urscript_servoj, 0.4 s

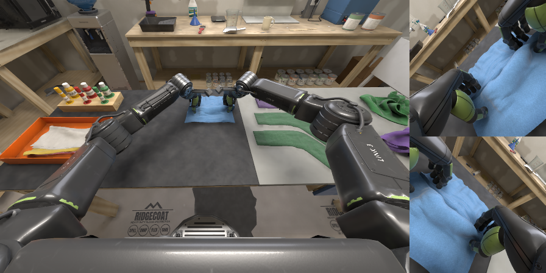R joints 81 25 -89 65 -116 53 -143, 664 -119 15, -3 2 -100, 98 20 -2, 26, tips 15 26 124, 21 65 125, 4 70 125, -13 62 122, -28 64 110. L joints 68 13 -64 62 42 -63 31, 665 45 15, 2 0 -100, -97 26 -2, 42, tips 15 -18 124, 21 -75 125, 4 -75 125, -13 -76 122, -28 -77 109. Torso joints 354. Base. Head 0 52. Camera 99 0 495, 61 0 -79, 0 -100 0
servoj([1.4184, 0.4280, -1.5571, 1.1337, -2.0199, 0.9242, -2.4990]) # right
rq_move(185) # right
set_thumb([0.015, 0.026, 0.124]) # right
set_index([0.021, 0.065, 0.125]) # right
set_middle([0.004, 0.070, 0.125]) # right
set_ring([-0.013, 0.062, 0.122]) # right
set_little([-0.028, 0.064, 0.110]) # right
servoj([1.1896, 0.2211, -1.1158, 1.0815, 0.7381, -1.1079, 0.5397]) # left
rq_move(144) # left
set_thumb([0.015, -0.018, 0.124]) # left
set_index([0.021, -0.075, 0.125]) # left
set_middle([0.004, -0.075, 0.125]) # left
set_ring([-0.013, -0.076, 0.122]) # left
set_little([-0.028, -0.077, 0.109]) # left
set_torso([0.354])
set_base([0.000, 0.000, 0.0000])
set_head([0.0005, 0.9086])

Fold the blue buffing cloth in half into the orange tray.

servoj([1.4152, 0.4251, -1.5576, 1.1266, -2.0155, 0.9245, -2.5033]) # right
rq_move(188) # right
set_thumb([0.015, 0.027, 0.124]) # right
set_middle([0.004, 0.068, 0.125]) # right
servoj([1.1881, 0.2153, -1.1163, 1.0683, 0.7376, -1.1006, 0.5348]) # left
rq_move(191) # left
set_thumb([0.015, -0.023, 0.124]) # left
set_index([0.021, -0.071, 0.125]) # left
set_middle([0.004, -0.071, 0.125]) # left
set_ring([-0.013, -0.070, 0.122]) # left
set_little([-0.028, -0.071, 0.109]) # left
set_head([0.0020, 0.9087])
